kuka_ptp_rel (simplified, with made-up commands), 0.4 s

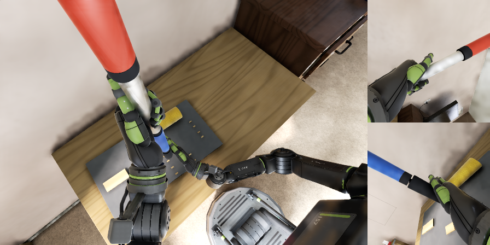R joints 38 -2 -63 83 -47 -41 168, 560 189 943, 48 88 6, 88 -48 -1, 29, tips 56 104 74, 27 143 97, 4 153 102, -18 145 97, -39 123 86. L joints 141 51 -121 101 125 17 93, 536 121 1411, 14 -92 37, -97 -20 -13, 0, tips 64 -96 79, 21 -31 69, 5 -30 58, -12 -29 51, -28 -39 66. Torso joints 362. Base. Camera 387 213 1668, 29 -25 -92, -66 -76 0

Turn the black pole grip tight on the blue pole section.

R: PTP_REL {A1 3.88, A2 -7.73, A3 14.35, A4 -20.01, A5 -6.08, A6 17.16, A7 0.66}
R: GRIP(29.0)
R: SET_little({little_x 0.0, little_y -1.8, little_z 2.5})
L: PTP_REL {A1 0.13, A2 0.09, A3 -0.09, A4 0.19, A5 0.12, A6 0.06, A7 -0.13}
